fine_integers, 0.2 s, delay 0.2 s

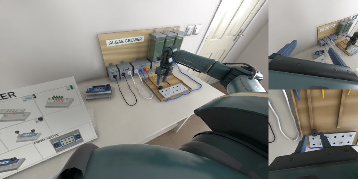R 461 -421 937, 1 0 -100, 10 -100 0, 44. L 413 173 1360, 82 -46 -35, -56 -79 -26, 110. Base. Head -26 43. Camera 103 -36 1329, 65 -32 -69, -44 -90 0
46107,-42147,93668,-31357,-1556,-95,4354,41322,17303,136005,22831,-9653,17105,11000,0,0,0,-4566,7586

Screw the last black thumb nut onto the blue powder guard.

45901,-42594,92422,-31365,-1641,-82,4354,41344,17294,136030,22835,-9652,17106,11000,1,-5,-3,-4575,7586
